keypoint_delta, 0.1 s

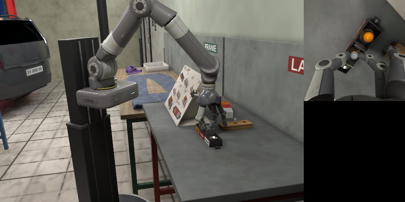R 235 472 1167, -4 100 -3, 77 5 63, 23, tips 0 -24 176, 30 94 176, 0 22 178, -30 94 176. Base. Camera 533, -2 28 96, 100 6 0

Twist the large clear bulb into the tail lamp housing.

R500500500497499497504499503t500501499i500515490m500499499r500515490 B500500500
